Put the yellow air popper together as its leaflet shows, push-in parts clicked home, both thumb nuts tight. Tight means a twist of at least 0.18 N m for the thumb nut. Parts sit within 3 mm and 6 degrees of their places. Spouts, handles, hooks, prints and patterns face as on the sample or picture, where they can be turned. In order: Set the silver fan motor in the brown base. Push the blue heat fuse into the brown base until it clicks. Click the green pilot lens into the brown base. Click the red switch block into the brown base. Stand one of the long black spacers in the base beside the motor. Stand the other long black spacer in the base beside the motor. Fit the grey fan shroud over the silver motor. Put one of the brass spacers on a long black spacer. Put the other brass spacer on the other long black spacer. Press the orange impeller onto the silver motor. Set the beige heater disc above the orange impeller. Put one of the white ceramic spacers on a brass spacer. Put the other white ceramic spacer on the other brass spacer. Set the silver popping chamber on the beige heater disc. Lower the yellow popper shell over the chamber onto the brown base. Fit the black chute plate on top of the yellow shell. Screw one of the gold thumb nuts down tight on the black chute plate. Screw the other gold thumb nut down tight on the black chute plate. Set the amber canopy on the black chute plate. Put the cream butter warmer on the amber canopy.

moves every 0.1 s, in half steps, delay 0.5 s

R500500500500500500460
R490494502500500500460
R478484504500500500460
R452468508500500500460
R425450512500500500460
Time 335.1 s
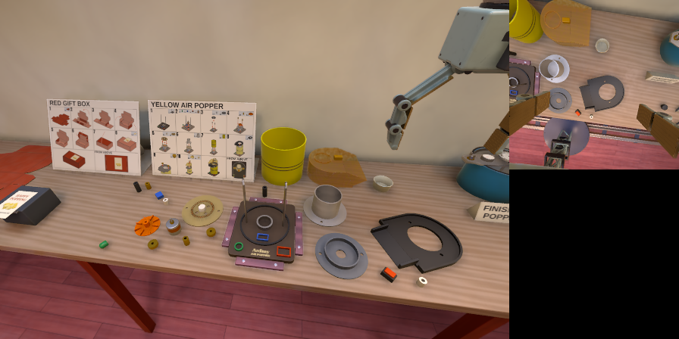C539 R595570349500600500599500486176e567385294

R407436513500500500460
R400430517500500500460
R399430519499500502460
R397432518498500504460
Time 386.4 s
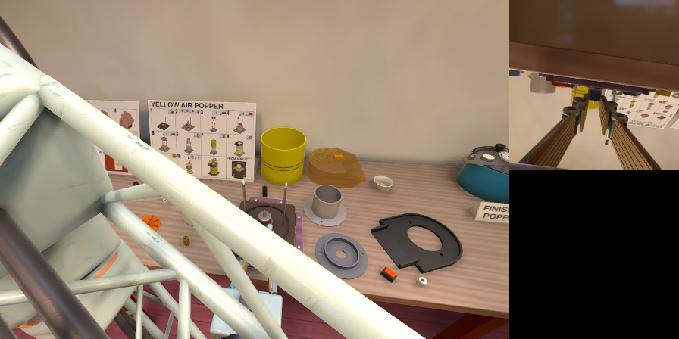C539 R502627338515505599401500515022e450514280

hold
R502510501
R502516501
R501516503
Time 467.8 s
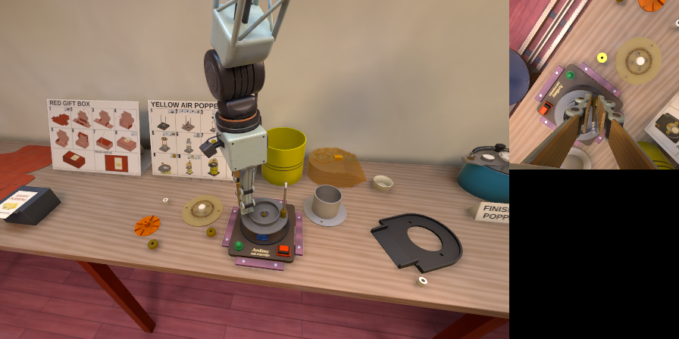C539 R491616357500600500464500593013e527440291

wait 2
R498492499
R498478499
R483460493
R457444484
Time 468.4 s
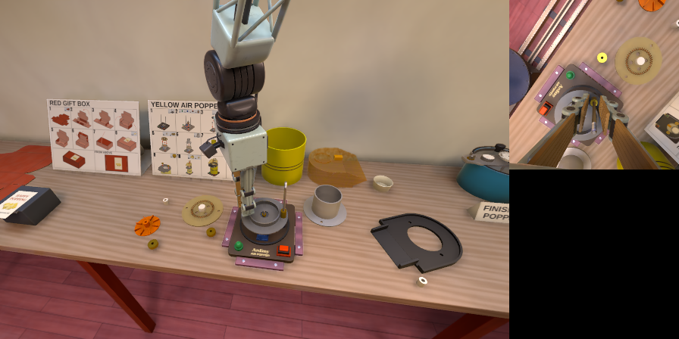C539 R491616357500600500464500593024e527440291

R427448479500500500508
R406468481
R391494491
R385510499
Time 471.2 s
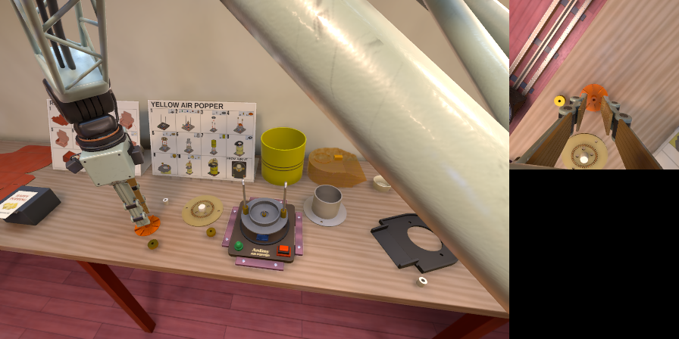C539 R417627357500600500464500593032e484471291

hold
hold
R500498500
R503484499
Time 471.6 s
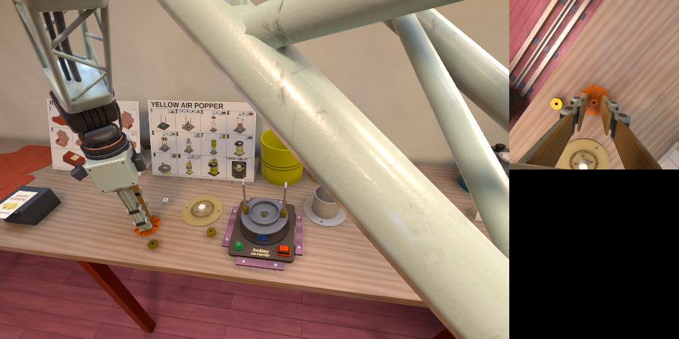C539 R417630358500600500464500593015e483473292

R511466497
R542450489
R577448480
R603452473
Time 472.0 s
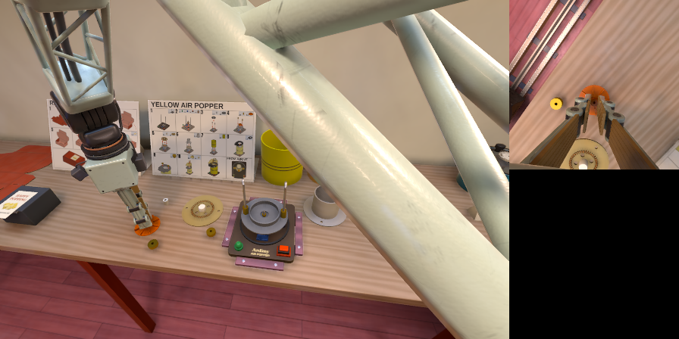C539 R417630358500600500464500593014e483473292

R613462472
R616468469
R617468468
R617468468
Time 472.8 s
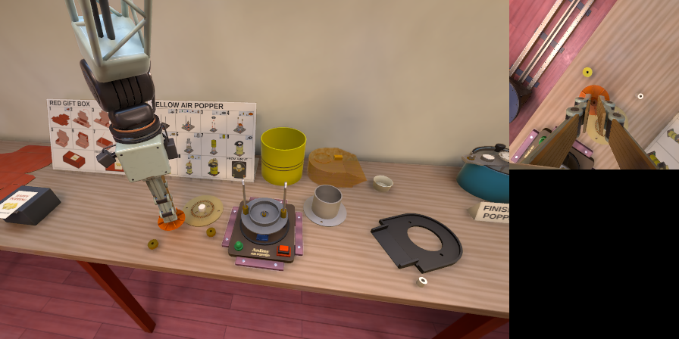C539 R447614350498600502464498593014e506446283

R619474482
R613488509
R603502537
R572520561
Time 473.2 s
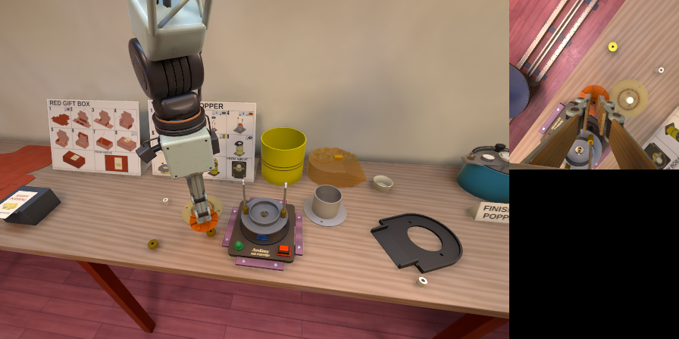C539 R471607343498600501464498593014e521433278

R539526566
R515524556
R506516535
R499508518
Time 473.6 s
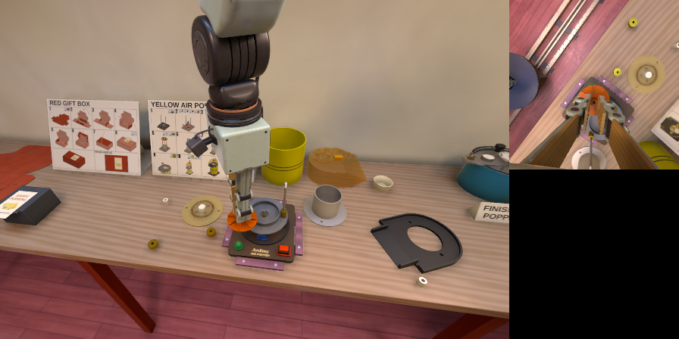C539 R496603342498600501464498593014e536427278

hold
hold
hold
R500508500
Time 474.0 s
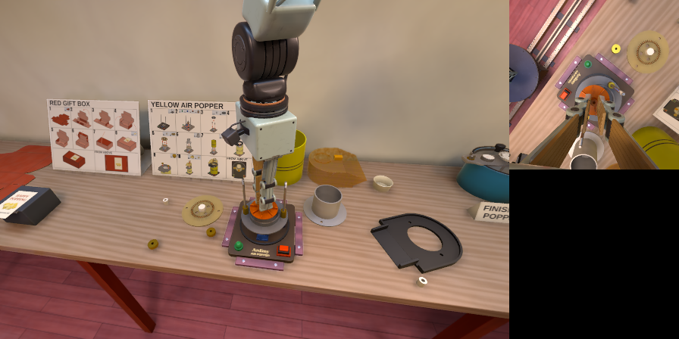C539 R504608353500600498464501593014e537432287

R500518500
R499522502
R499520502
R499514502
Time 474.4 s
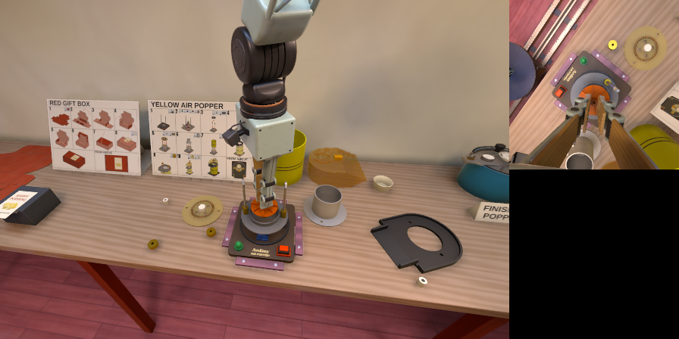C539 R504608354500600500464500593014e537433287

R500512500
hold
hold
hold
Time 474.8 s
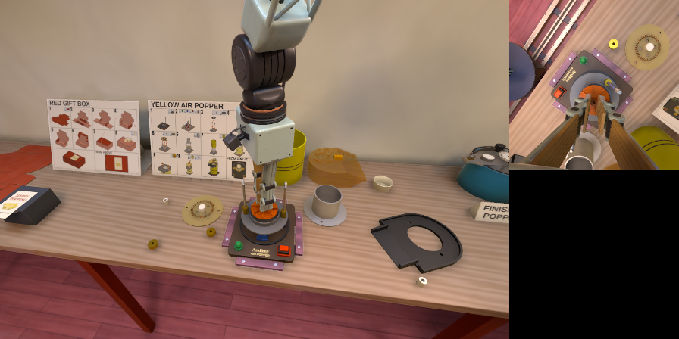C539 R504612355500600500464500593014e535435289

hold
R500506500
R500512500
R500518500
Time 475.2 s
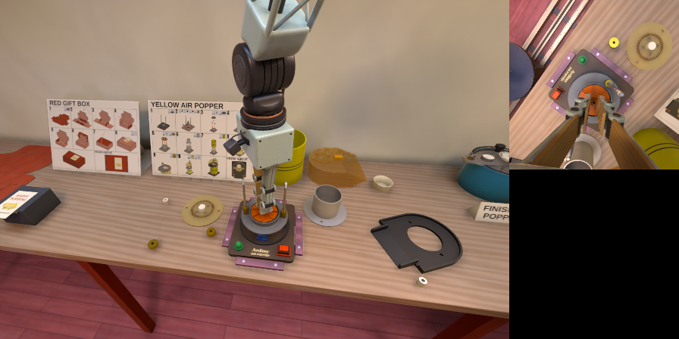C539 R504614355500600500464500593014e535435290

R500518500
R500516500
R500518500
R500520500
hold
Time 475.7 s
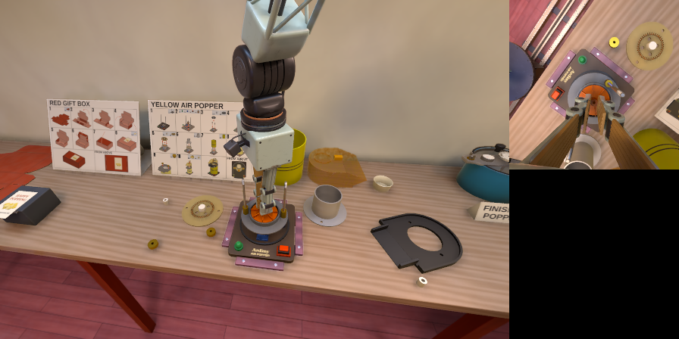C539 R504615355500600500464500593014e534437291

hold
R500510500
R500504500
R500502500
R500502500500498500511
hold
R500502500500500500500
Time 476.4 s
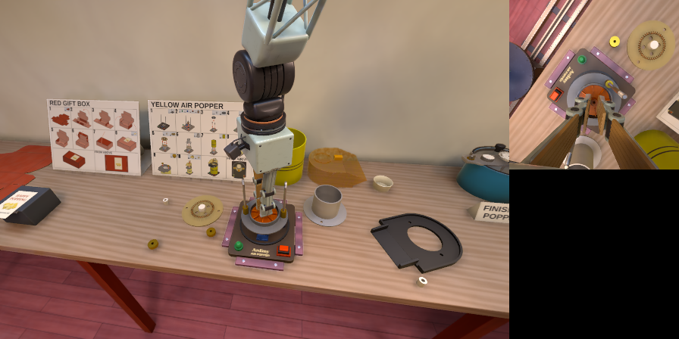C539 R504616355500600500464500593014e534437291

R500500500
R500496500
R500484500
R500466500
R500436500
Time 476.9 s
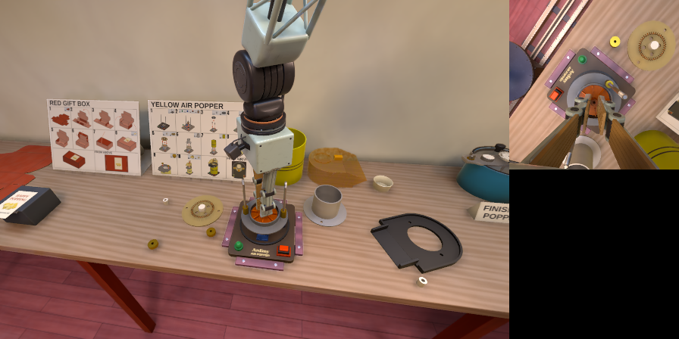C539 R504616355500600500463500593025e534437291

R500412500
R494398503
R483400507498500499511
R461412513498500499500
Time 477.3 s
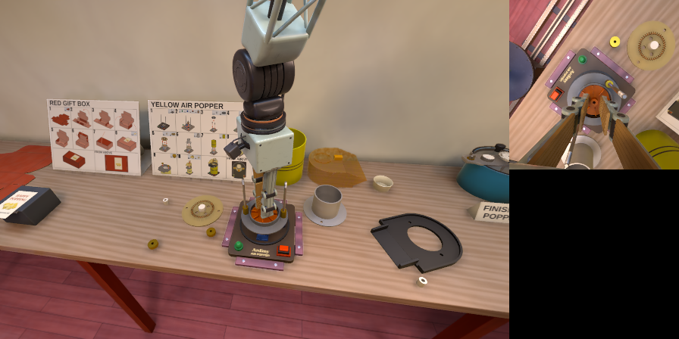C539 R504614355500600500463500593025e535435289

R439430521
R418462531
R407490534
R401514536
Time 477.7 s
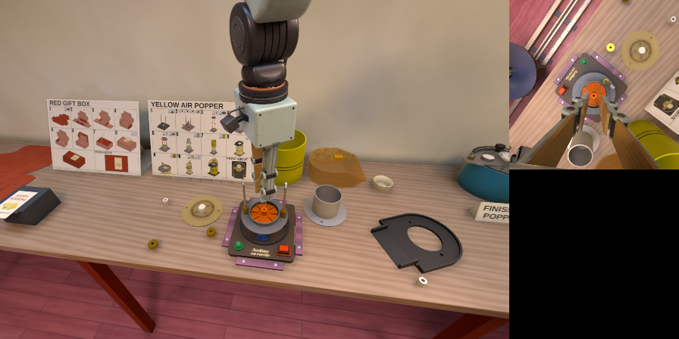C539 R503595355500600501463499593025e540426278

R401530536
R407544534
R413556531
R423572529
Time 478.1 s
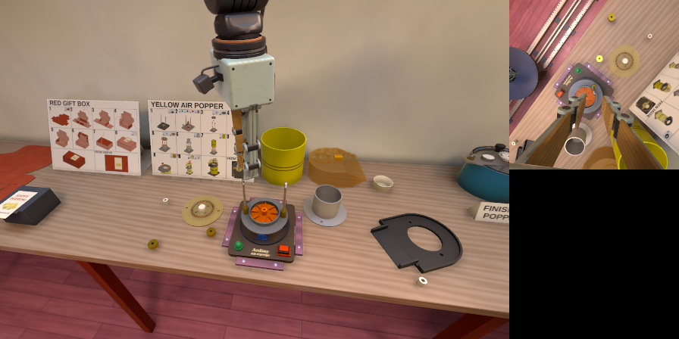C539 R487583361501600500463500593036e533428278

R435584524
R454594518
R469596511
R484588505
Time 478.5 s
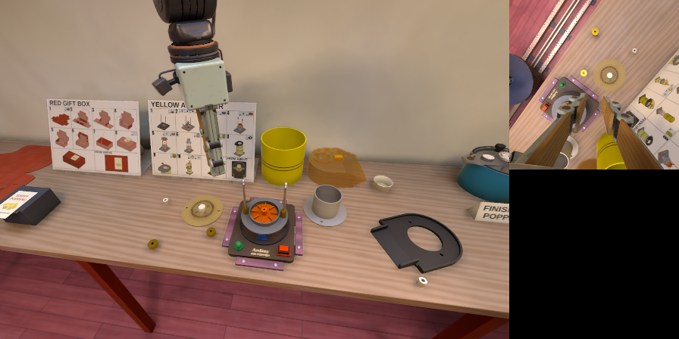C539 R467591368502600499463501593036e520440287

R495574502
R500552500
R499534502
R500516500
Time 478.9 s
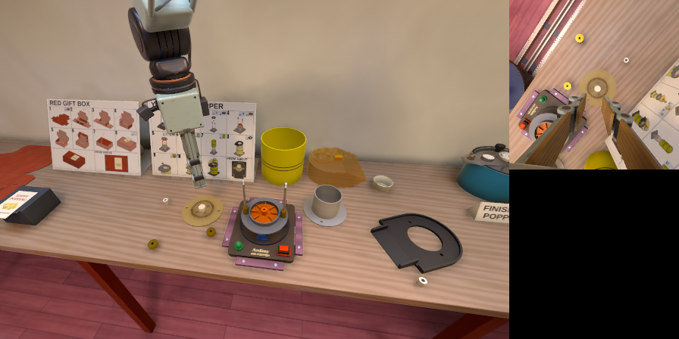C539 R457606371502600499463502593036e510453295

hold
hold
hold
hold
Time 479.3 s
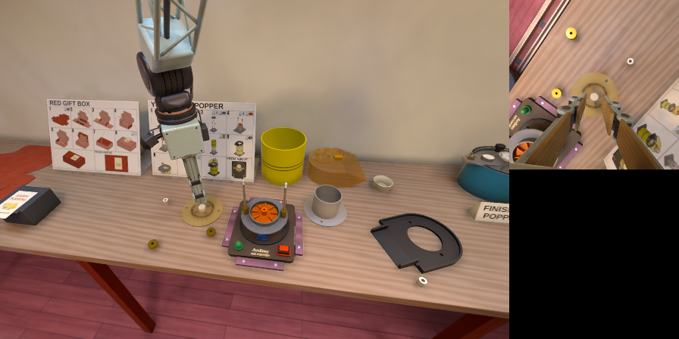C539 R456620372501600500463501593036e507459299

R500512500
R500526500
R500536500
R500534500
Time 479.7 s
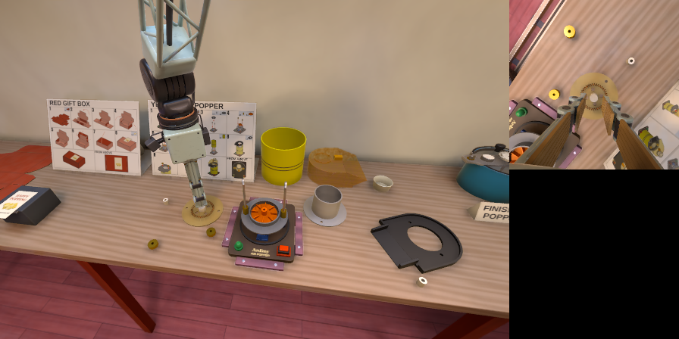C539 R456621372500600500463500593036e507459299

R500526500
R500520500
hold
R500502500
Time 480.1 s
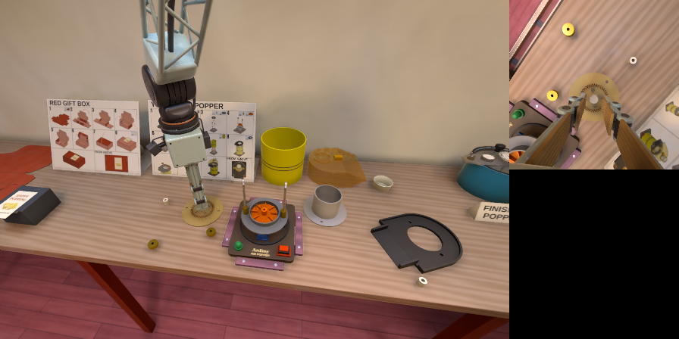C539 R456626372500600500463500593036e506462301

hold
R500500500500500500464
hold
hold
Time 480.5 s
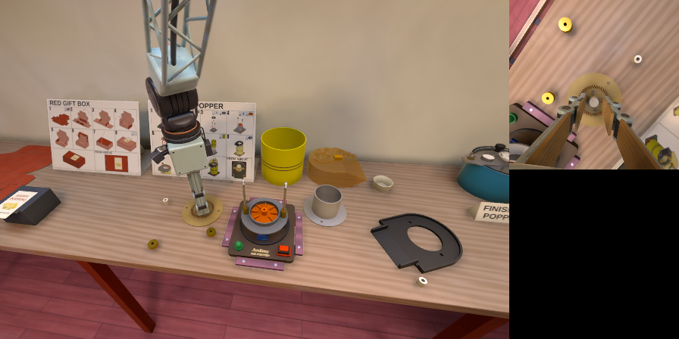C539 R456630372500600500463500593036e505464302

hold
hold
hold
hold
hold
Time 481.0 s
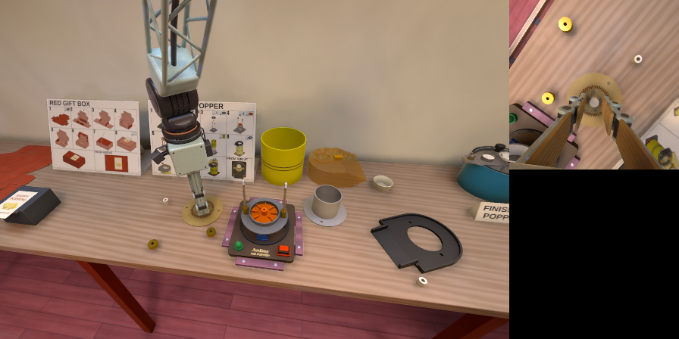C539 R456630372500600500463500593023e505464302

R500492500
R500478500
R500452500
R500424500
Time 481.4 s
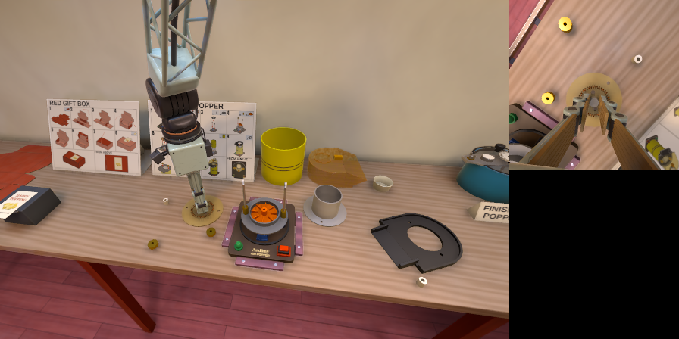C539 R456630372500600500463500593021e505464302

R500400500
R500388500
R503386499
R505386498
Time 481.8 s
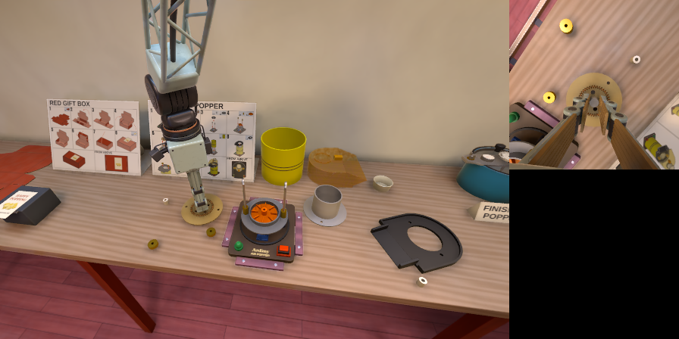C539 R456626372500600500463500593021e506461300

R520390493
R542400486
R567420477
R587444469
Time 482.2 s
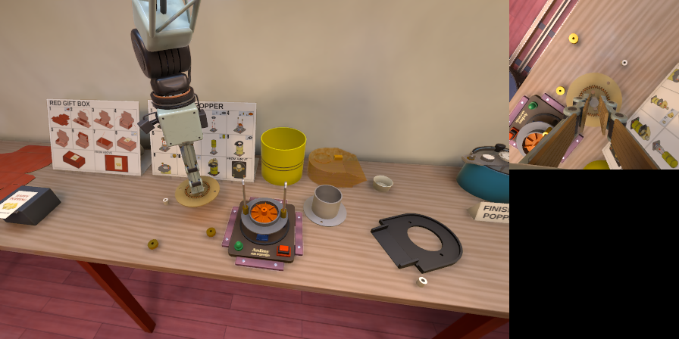C539 R456603372500600501463499593021e512450293

R599470464
R604488463
R607498462
R607500462
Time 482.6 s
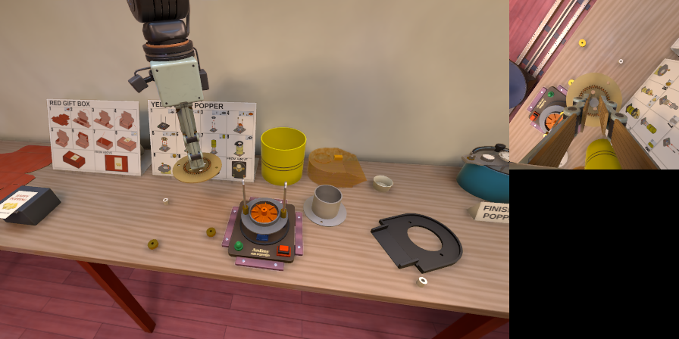C539 R466581368499600501463499593021e521437284

R595504467
R578510474
R553516481
R528518490
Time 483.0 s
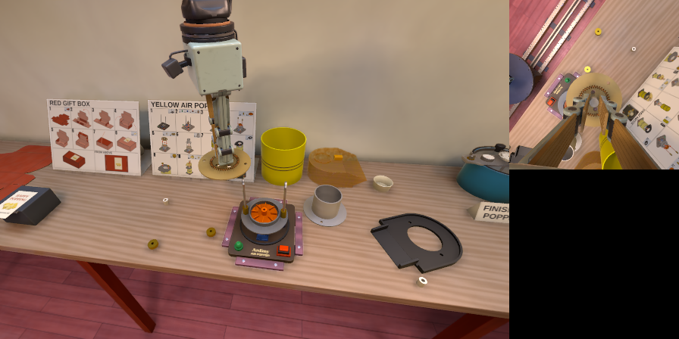C539 R489578360498600501463498593021e535426276

R509518496
hold
R500500500
hold
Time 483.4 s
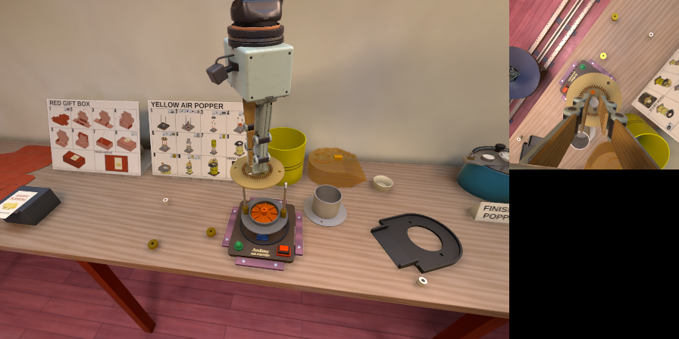C539 R503580355498600501463499593021e544421272

hold
R500500500
hold
R500504500
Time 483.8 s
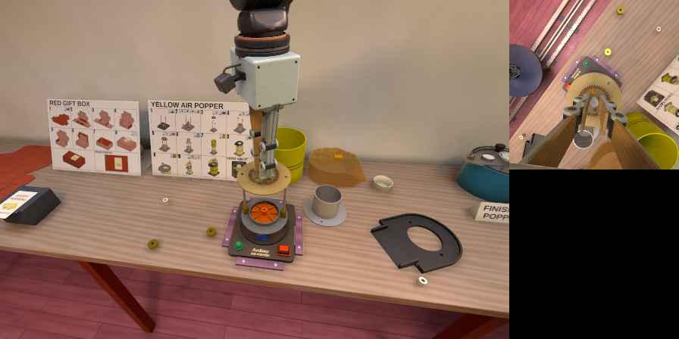C539 R504582354500600500463500593021e543422273

R500514500
R500520500
R500518500
R500510500
hold
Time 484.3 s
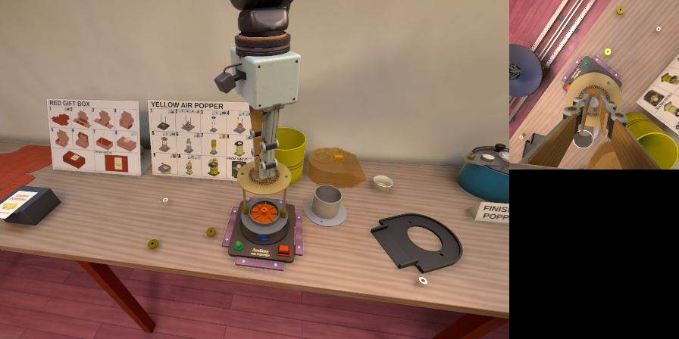C539 R504583354500600500463500593021e543422273

hold
hold
R500506500
R500514500
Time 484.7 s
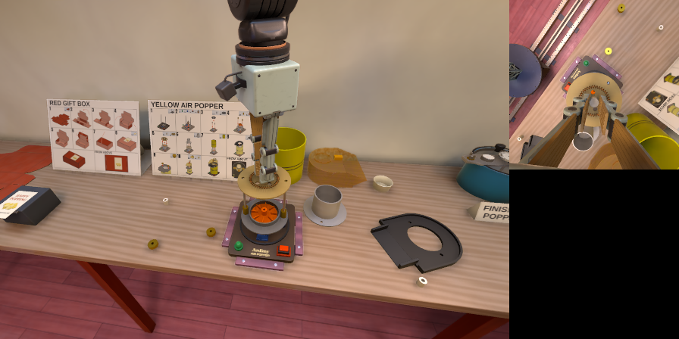C539 R504586355500600500463500593021e542423275

R500518500500498500500
R500514500
R500510500
R500508500
hold
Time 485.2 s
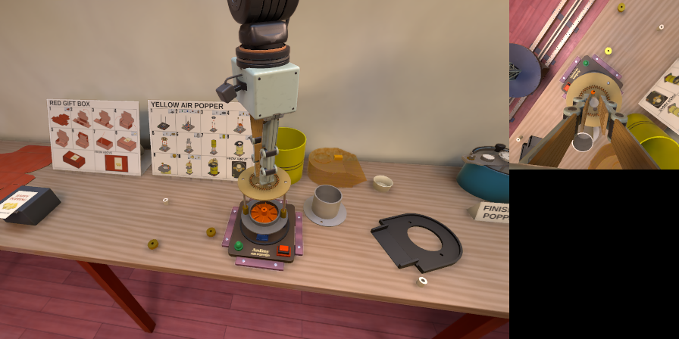C539 R504588355500600500463500593021e542424276

hold
hold
hold
R500510500
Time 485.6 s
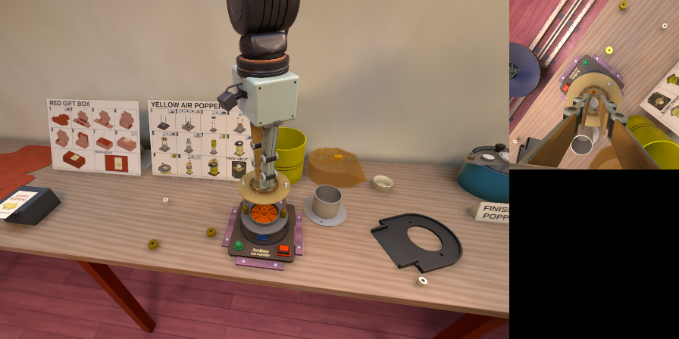C539 R504591355500600500462500593021e541425277

R500524500
R500544500
R500556500
R500562500
R500554500
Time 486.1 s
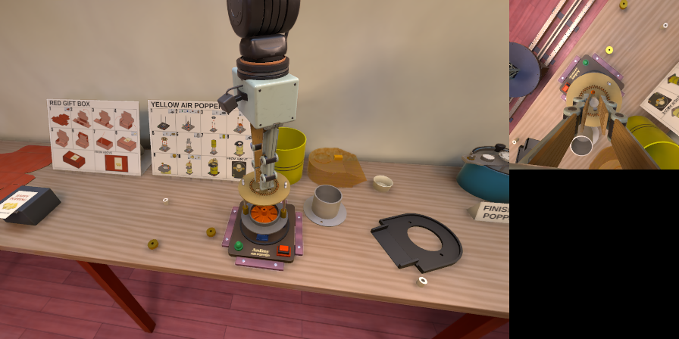C539 R504592355500600500462500593021e541425278

R500542500
R501528498
R501518498
R500514500
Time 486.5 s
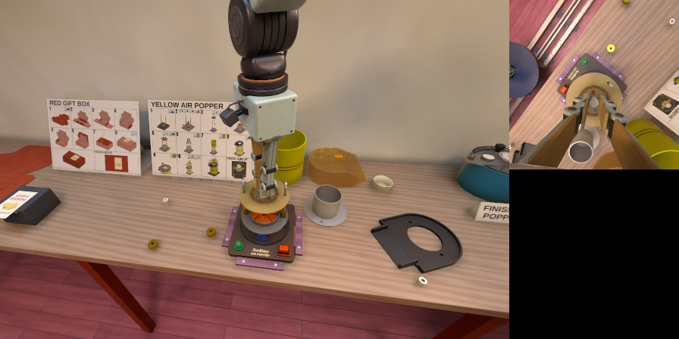C539 R504603355500600500462500593021e538430284

hold
hold
hold
R500502500500500500510
